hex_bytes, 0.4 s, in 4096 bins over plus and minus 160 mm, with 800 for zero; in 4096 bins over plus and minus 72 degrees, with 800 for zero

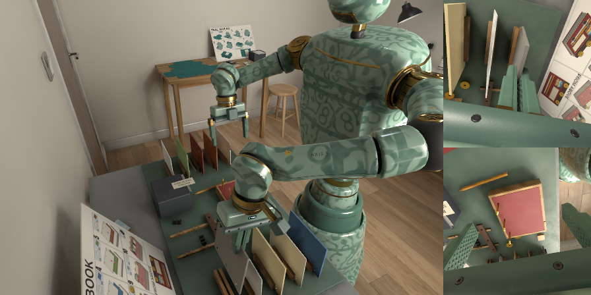R 18 492 822, 7 98 -17, 92 0 40, 110. L 25 506 384, -14 99 -7, -90 -16 -40, 3. Base. Camera 699, -1 54 84, 100 2 0

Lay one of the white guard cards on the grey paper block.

80080080080080080000049E5B75F56168067F9FF0800800800
